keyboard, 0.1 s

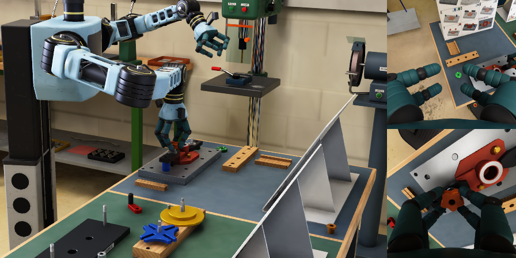R -49 554 1677, 0 100 0, 80 0 60, 23, tips 18 -20 131, 19 19 131, -19 18 131, -19 -18 132. L 104 323 1990, 54 67 -52, -69 0 -72, 29, tips 19 23 109, 19 -23 109, -19 -23 109, -19 22 109. Base. Camera 655, 1 29 96, 100 -3 0

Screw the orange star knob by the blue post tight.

R> e6 x17 thumb 0 10 -4 index 0 -15 -8 middle 0 -15 -8 ring 0 15 -8 L> x1
